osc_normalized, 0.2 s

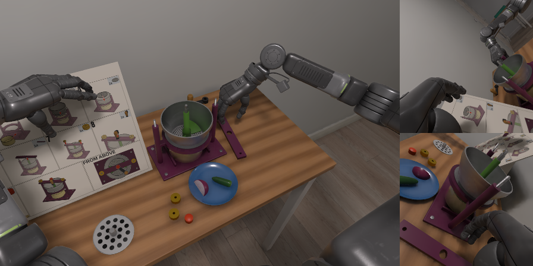R 547 -89 69, 1 4 -100, 18 98 4, 44, tips 14 18 124, 24 76 126, 6 77 126, -10 40 66, -21 40 59. L 563 334 259, 32 -39 -87, -18 87 -45, 96, tips 15 12 123, 21 -106 124, 4 -106 125, -13 -107 122, -28 -104 102. Base. Camera 73 301 666, 57 -34 -75, -48 -87 2

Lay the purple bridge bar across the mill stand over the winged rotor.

[0.000, 0.000, -0.027, 0.000, 0.000, 0.000, 0.08, 0.000, 0.000, 0.000, 0.000, 0.000, 0.000, 0.000, 0.000, 0.000, 0.000, 0.000, 0.000, 0.000, 0.000, 0.000, 0.000, 0.000, 0.000, 0.000, 0.000, 0.000, -1.00, 0.000, 0.000, 0.000, 0.000, 0.000, 0.000, 0.000, 0.000, 0.000, 0.000, 0.000, 0.000, 0.000, 0.000, 0.000, 0.000, 0.000, 0.000]
